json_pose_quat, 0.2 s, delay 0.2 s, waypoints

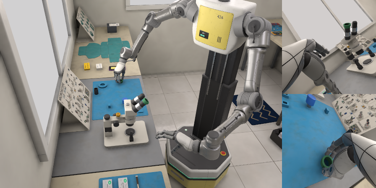R 308 -642 774, 0 0 -100, 97 24 0, 35, tips 14 23 134, 26 74 136, 6 76 136, -11 43 71. L 672 156 928, 30 -68 -67, -27 61 -74, 104, tips 9 10 133, 25 -112 135, 6 -113 135, -11 -113 131. Base. Camera 1396 696 1891, -57 -57 -59, -71 70 1
{"right": {"position": [0.308, -0.642, 0.774], "rotation": [0.002, -0.617, -0.787, 0.001], "gripper": 0.035, "thumb": [0.014, 0.023, 0.134], "index": [0.026, 0.074, 0.136], "middle": [0.006, 0.076, 0.136], "ring": [-0.011, 0.043, 0.071]}, "left": {"position": [0.672, 0.156, 0.928], "rotation": [0.086, -0.189, 0.894, -0.398], "gripper": 0.104, "thumb": [0.009, 0.010, 0.133], "index": [0.025, -0.112, 0.135], "middle": [0.006, -0.113, 0.135], "ring": [-0.011, -0.113, 0.131]}, "base": [0.000, 0.000, 0.000]}

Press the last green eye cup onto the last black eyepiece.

{"right": {"position": [0.309, -0.642, 0.775], "gripper": 0.017, "thumb": [0.017, 0.049, 0.127], "index": [0.024, 0.060, 0.132], "middle": [0.006, 0.063, 0.131], "ring": [-0.011, 0.043, 0.068]}, "left": {"position": [0.672, 0.157, 0.928], "middle": [0.007, -0.113, 0.135]}}
